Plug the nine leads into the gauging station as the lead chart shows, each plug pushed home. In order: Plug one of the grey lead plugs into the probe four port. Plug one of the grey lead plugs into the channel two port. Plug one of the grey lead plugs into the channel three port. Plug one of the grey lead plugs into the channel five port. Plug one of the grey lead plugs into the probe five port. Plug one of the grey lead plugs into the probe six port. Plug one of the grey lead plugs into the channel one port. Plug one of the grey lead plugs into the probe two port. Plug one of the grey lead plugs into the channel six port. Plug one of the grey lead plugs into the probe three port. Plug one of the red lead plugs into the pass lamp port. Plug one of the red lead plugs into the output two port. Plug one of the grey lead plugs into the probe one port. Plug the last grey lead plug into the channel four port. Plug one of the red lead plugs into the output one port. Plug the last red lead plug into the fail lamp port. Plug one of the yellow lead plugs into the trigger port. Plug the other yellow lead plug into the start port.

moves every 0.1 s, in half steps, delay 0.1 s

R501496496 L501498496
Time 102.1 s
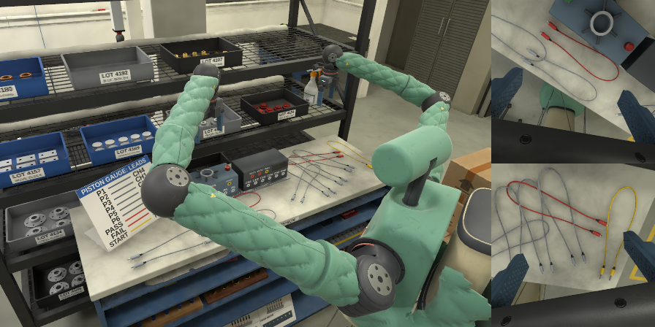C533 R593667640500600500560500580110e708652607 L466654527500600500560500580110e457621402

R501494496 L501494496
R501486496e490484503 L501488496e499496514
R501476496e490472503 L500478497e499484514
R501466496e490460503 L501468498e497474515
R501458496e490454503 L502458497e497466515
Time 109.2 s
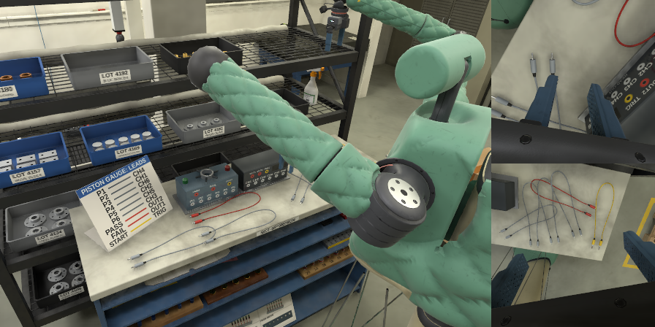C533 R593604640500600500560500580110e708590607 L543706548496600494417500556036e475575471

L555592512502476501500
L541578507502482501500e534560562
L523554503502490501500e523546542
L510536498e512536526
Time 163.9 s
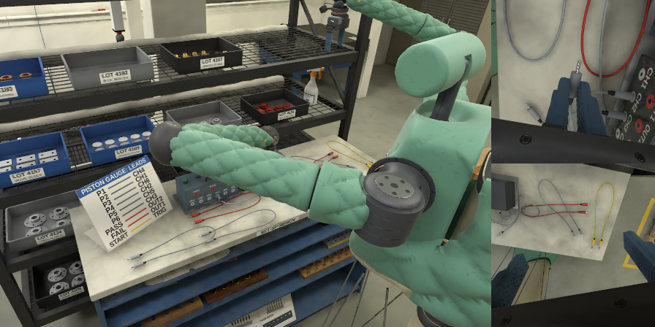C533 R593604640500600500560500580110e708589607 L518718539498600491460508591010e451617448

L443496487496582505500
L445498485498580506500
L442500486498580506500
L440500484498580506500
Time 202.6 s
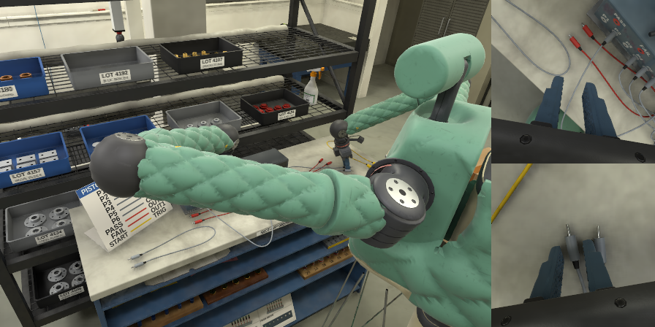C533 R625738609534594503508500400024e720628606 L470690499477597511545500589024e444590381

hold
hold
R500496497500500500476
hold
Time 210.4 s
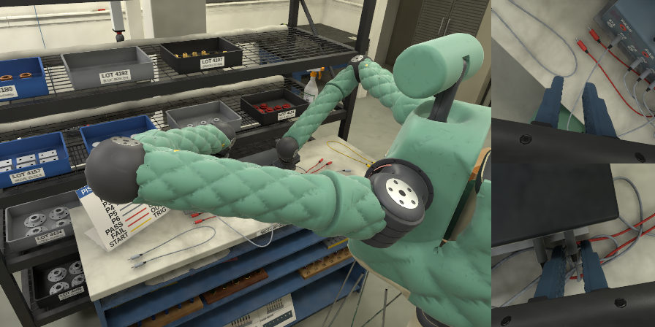C533 R546726576510589545582467546019e625620625 L466685494477597511545500589024e446589372

R572472513492546504500e576498508 L440426409
R585484529489560507500e600504507 L445432422
R587490536490568510500 L454444436
R587498535490572510500 L466460456
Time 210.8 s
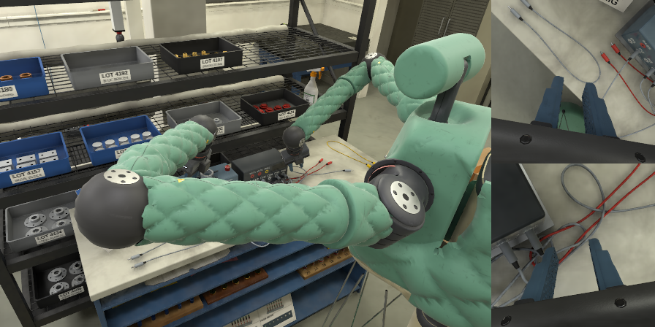C533 R561718578521592534595473515037e649620627 L452669474477597512545499589024e454588343

R581498533491572511500 L479472472
R578498531493572512500 L490486487
R578498528494572513500 L497494495
R576498527496570515500e618510476 L501496498
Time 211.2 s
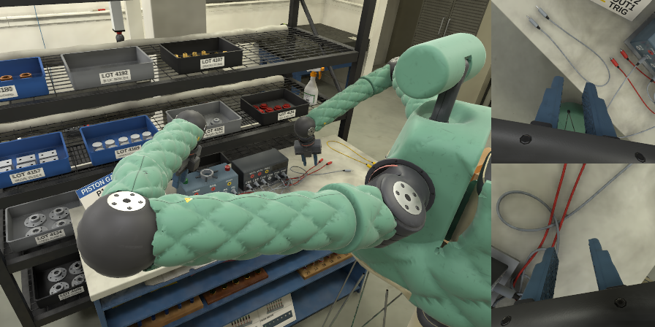C533 R576718584526595517594479473037e669623625 L448665469477597512545500589024e456590338

R575498528499570514500
R577500530501572514500
R578502528503570515500
R580502529504570517500
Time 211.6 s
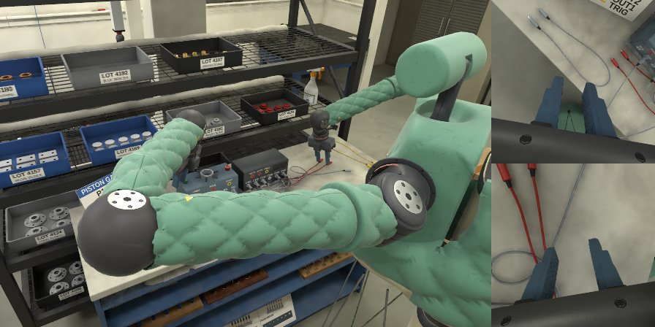C533 R591718590521598504571487431037e696625618 L448664469477597512545500589024e456589338

R581504530506568515500
R585510531507564511500
R581514530506556508500e593514437
R571522524506544508500e573516446
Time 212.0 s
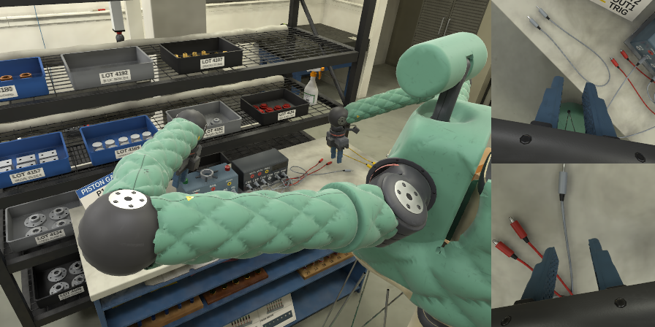C533 R608720597511599499531496405037e722627604 L448664469477597512545500589024e456589338

R554528519505534507500e551512459
R531530510503518503500
R512526505
R501516498
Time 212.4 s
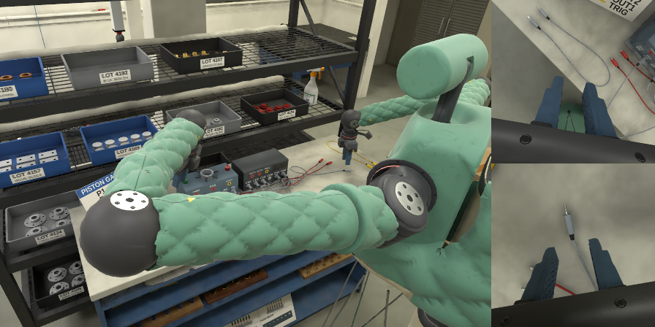C533 R619726601507600500506499400037e735630594 L448664469477597512545500590024e456590338

R500504497500500500500
hold
hold
hold
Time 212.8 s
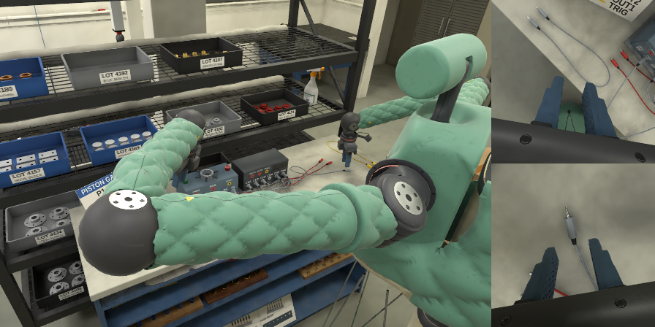C533 R619728602507600500506499400037e734630595 L448664470477597511545500589024e456590338

hold
R500496497
R498496496
hold
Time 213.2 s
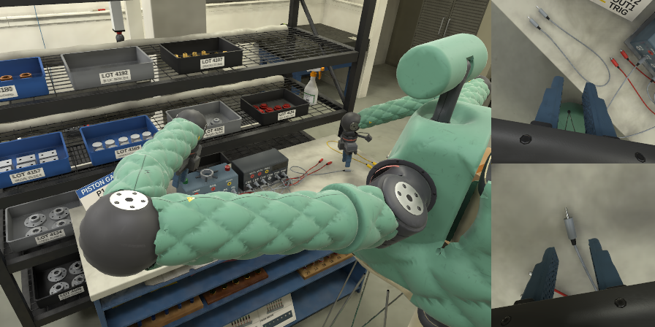C533 R620728601507600500506499400037e734630595 L448664469477597511545500589024e456590338

R500496497
hold
hold
R507508498503502487488
R511520499503502474500
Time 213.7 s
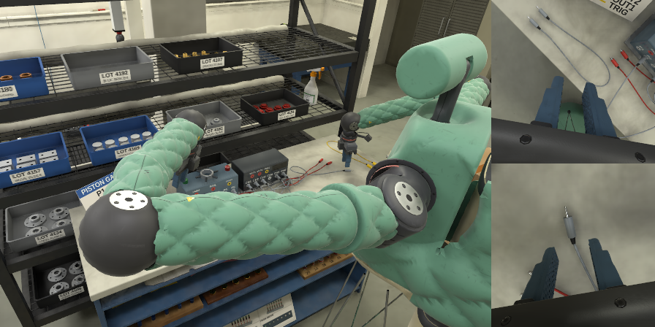C533 R619728601507600500506499400037e734630595 L448664469477597511545500589024e456590338

R511530499504502467500
R513532500503502468500
R513530500503500474500
R513522497501500483500
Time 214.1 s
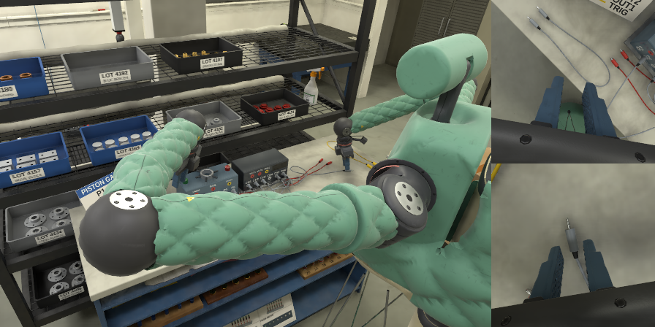C533 R622734602527596502505500400025e722629604 L448664470477597511545500589024e456590338

R508512496
R505504497
hold
hold
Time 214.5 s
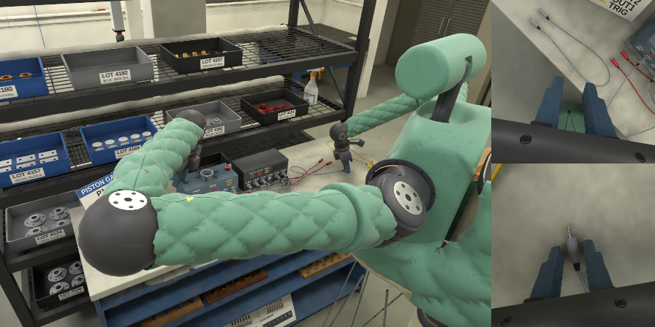C533 R623738602534594502504500400025e718630607 L448664469477597511545500589024e456590338

R498496499501500498476
hold
R500496497500500500500
hold
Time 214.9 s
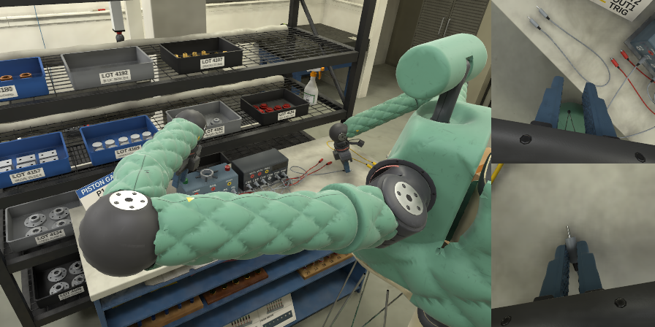C533 R623738602534594502505501400011e717630607 L448664469477597511545500590024e456590338

hold
hold
hold
hold
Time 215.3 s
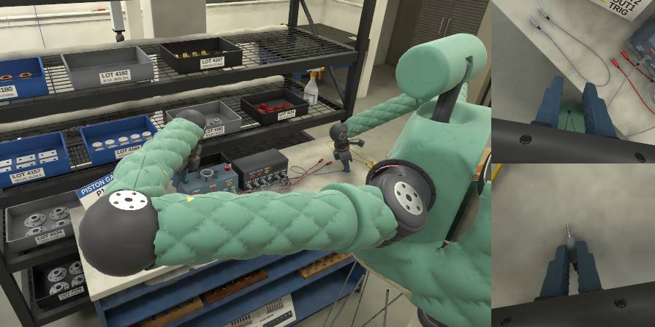C533 R623738602534594502505501400011e718630607 L448664469477597511545500589024e456590338

R498478496
R492458494500498500500
R471446481500492500500
R446442468500486500500
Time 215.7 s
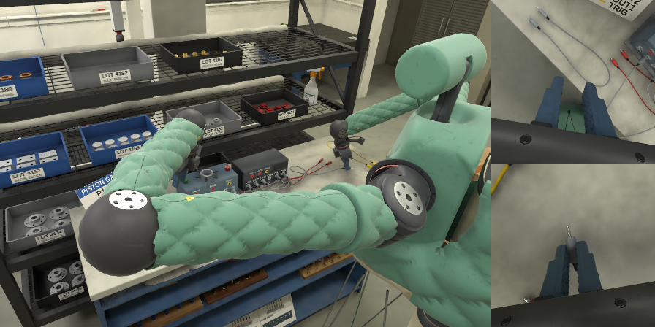C533 R621732600534594503507500400011e718629607 L448664469477597511545500590024e456590338

R413448452501476498500e406488555
R392458442500470500500e371484565
R385468439500464500500
R384474436500460500500
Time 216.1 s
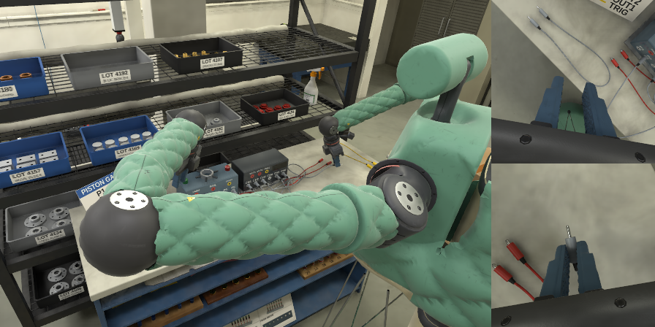C533 R604724592533594509523501403011e703627614 L448664469477597511545500590024e456590338

R384478433500456500500
R390482435500456500500e335488540
R389484437499452502500e335488527
R387486439499450502500e335486518
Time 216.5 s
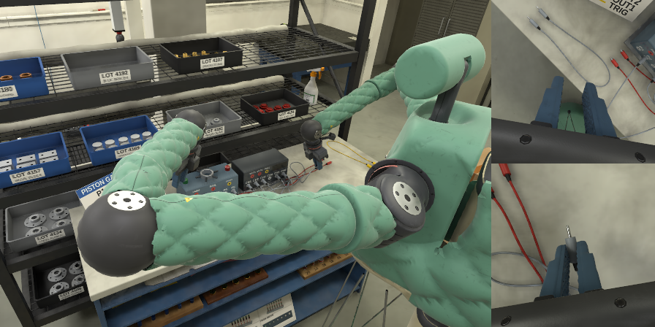C533 R580720579530594519552501414011e672625624 L448664469477597511545500589024e456590338

R386492437500448500500
R389494440500448500500
R391494441499448502500
R391494441499446502500e359494482
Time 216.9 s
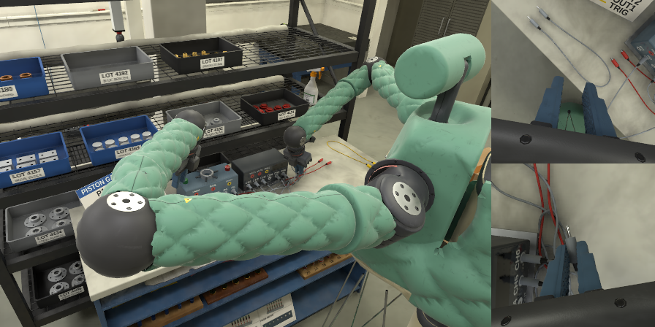C533 R556719567521594528579500439011e640623626 L447665469477597511545500590024e456590338

R393496441499448502500e363490475
R390496438499446502500e365488469
R392496439499448502500
R393500441499448502500
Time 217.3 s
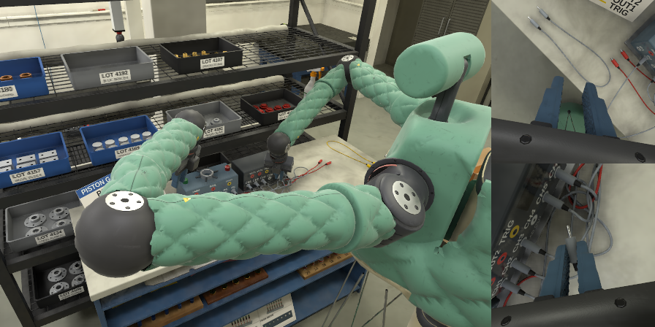C533 R534718555510594533596500473011e612621622 L447664469477597512545500590024e456589338

R389500440499448502500
R389498443499450502500 L504496501
R388498441499452502500e395496448
R387500438500454503500
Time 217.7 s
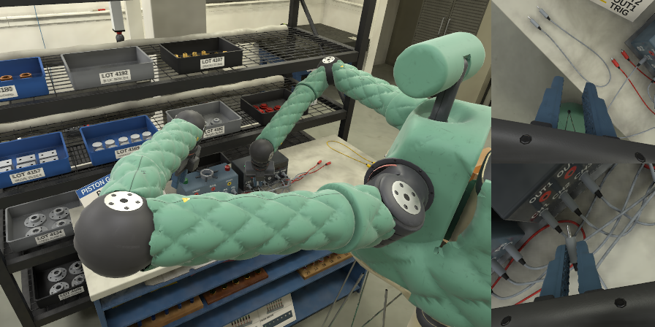C533 R510719543498594534600499509011e590620614 L447665469477597512545500590024e456589338

R386502437500458503500
R385502439499460502500
R386508443499464502500
R397516452499470502500
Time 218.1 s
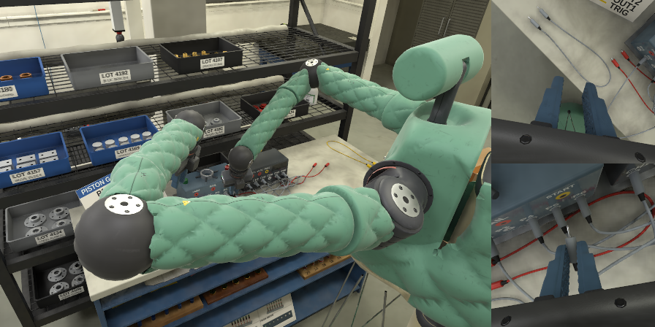C533 R486720530488594532593499538011e570620603 L447664469477597512545500590024e457590338

R419532470500480503500
R442542486500486503500
R472540500
R489530507
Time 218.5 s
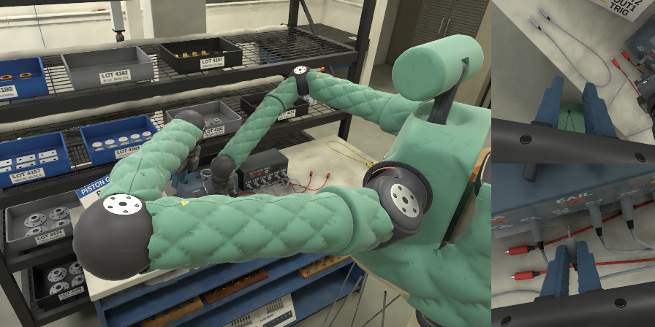C533 R470727524483594530586500550011e559624594 L447665469477597512545500589024e456590338

R499516507e492514491
Le495496509
hold
hold
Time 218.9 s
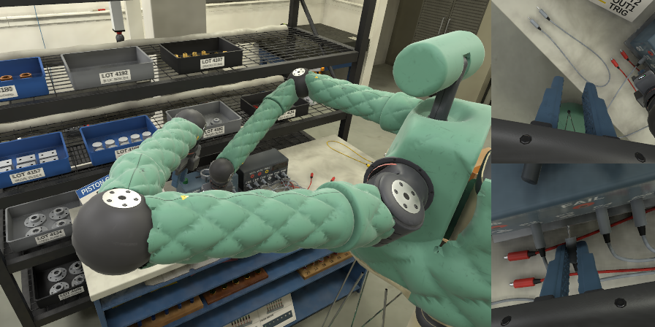C533 R469731525482594530586500550011e558628593 L448665469477597512545500590024e456589338

hold
hold
R504498501
R507498504
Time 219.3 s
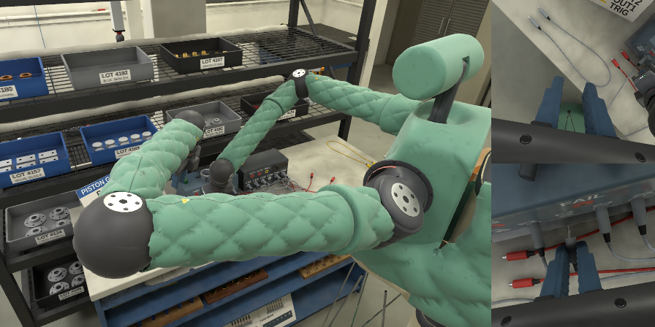C533 R469731525482594530586500550011e558627593 L447665469477597512545500590024e456589338

hold
hold
hold
R499496504500498500500
R495496509498496499500
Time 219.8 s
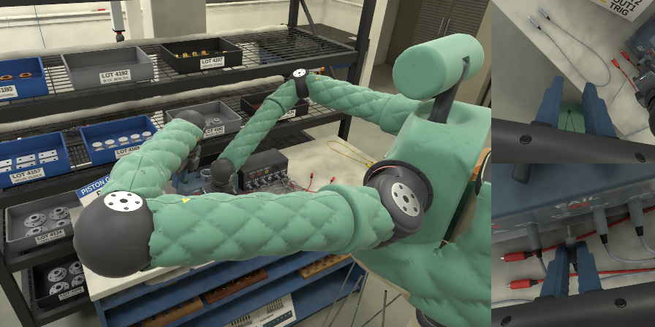C533 R469731526482594530586500550011e558627594 L447664469477597512545500589024e456589338

R494496511
R495496509
R497496510
R497496510
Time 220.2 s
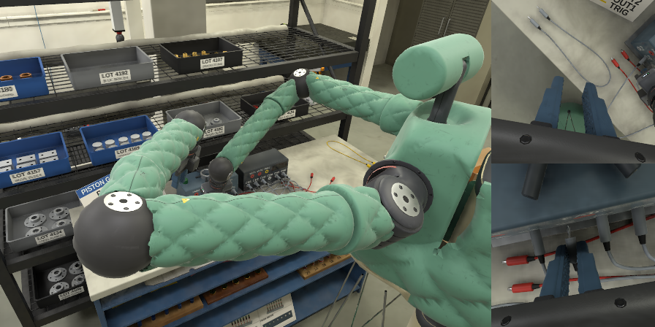C533 R468731527483594529585500552011e559627594 L447665469477597512545500589024e456589338

hold
hold
hold
R498498509
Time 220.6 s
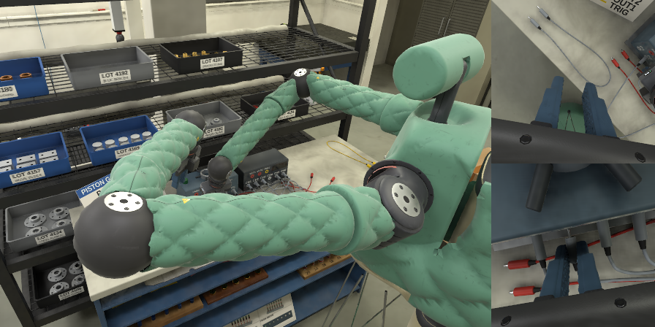C533 R467730528483594529586500552011e559627594 L448664469477597512545500590024e456589338

R493498515e495500496
R491498521
R489498520
R490498518
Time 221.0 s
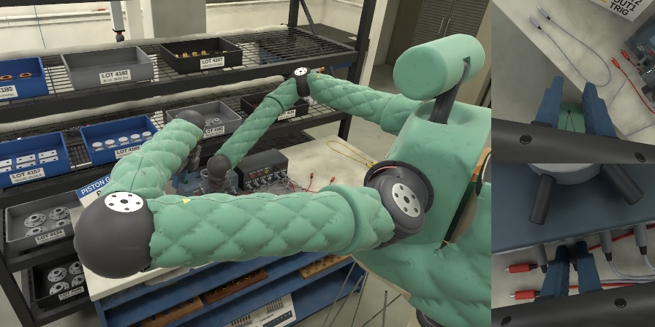C533 R466730530483595528585500552011e559626594 L448664469477597512545500590024e456589338

hold
hold
hold
hold
